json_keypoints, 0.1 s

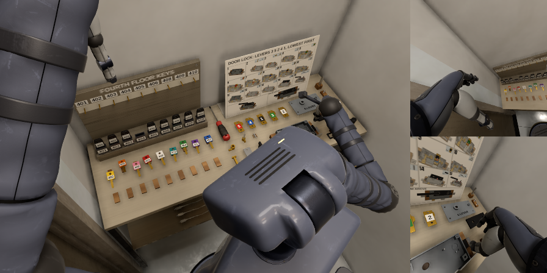R 208 -678 116, 7 -8 -99, 16 -98 9, 23, tips 15 20 124, 15 73 125, 7 43 74, -10 40 66, -21 39 59. L 412 48 762, 0 0 -100, -100 0 0, 96, tips 15 12 123, 21 -106 124, 4 -106 125, -13 -107 122, -28 -104 102. Base. Camera 53 176 1061, 37 -40 -84, -73 -69 1
{"right": {"points": [199.9, -668.2, 235.8, 205.1, -656.9, 114.5, 211.8, -698.8, 118.4], "thumb": [14.9, 20.5, 124.4], "index": [15.1, 72.9, 125.5], "middle": [6.5, 43.4, 74.4], "ring": [-9.7, 40.0, 65.9], "little": [-21.4, 39.4, 59.2]}, "left": {"points": [412.5, 48.2, 881.7, 354.4, 48.1, 761.8, 470.4, 48.1, 761.7], "thumb": [15.0, 12.0, 123.1], "index": [21.1, -105.7, 124.2], "middle": [4.0, -106.2, 125.3], "ring": [-12.5, -106.9, 121.5], "little": [-28.1, -104.4, 102.2]}, "base": [0.0, 0.0, 0.000]}

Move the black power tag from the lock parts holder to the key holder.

{"right": {"points": [150.8, -678.2, 230.6, 168.2, -669.2, 110.3, 166.8, -711.8, 114.6], "thumb": [14.8, 20.3, 124.3], "index": [15.0, 72.7, 125.4], "middle": [6.5, 43.5, 74.6], "ring": [-9.8, 40.0, 65.5], "little": [-20.7, 39.5, 59.4]}, "left": {"points": [412.3, 48.2, 881.7, 354.3, 48.1, 761.7, 470.3, 48.1, 761.7]}, "base": [0.1, 0.0, 0.000]}
